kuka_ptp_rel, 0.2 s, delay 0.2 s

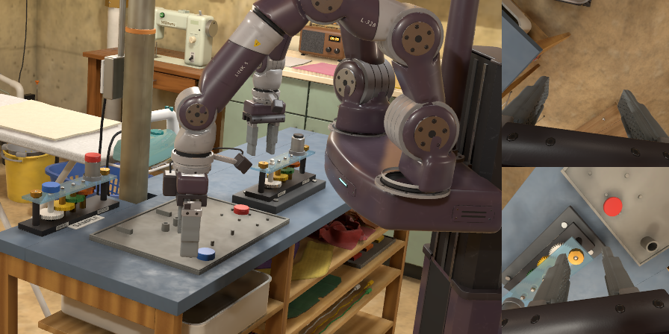R joints 60 15 39 104 0 23 9, 222 -471 155, 0 0 -100, 93 36 0, 44. L joints 1 16 42 86 0 36 -1, 445 193 180, 0 0 -100, 0 100 0, 94. Torso joints 821. Base. Camera 551 1513 712, -15 -95 -29, -99 13 8

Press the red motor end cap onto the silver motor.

R: PTP_REL {A1 -4.26, A2 0.09, A3 1.31, A4 0.80, A5 -0.26, A6 -2.57, A7 -3.74}
